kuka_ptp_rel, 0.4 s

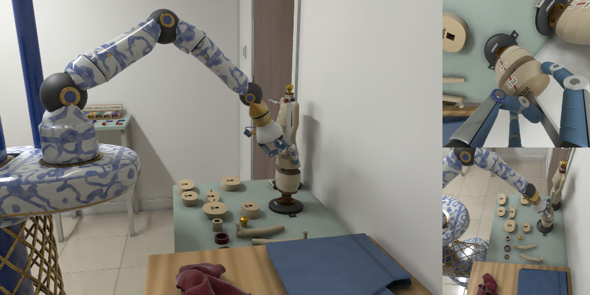R joints -30 54 -25 86 46 22 -31, 685 149 176, 43 8 -90, 88 16 44, 79, tips 0 27 98, 52 24 148, -52 24 147. Torso joints 591. Base. Camera 331 -967 533, 13 96 -26, 99 -14 -2

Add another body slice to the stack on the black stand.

PTP_REL {A1 1.30, A2 1.97, A3 1.97, A4 -0.64, A5 0.64, A6 -1.96, A7 -1.00}
GRIP(64.4)
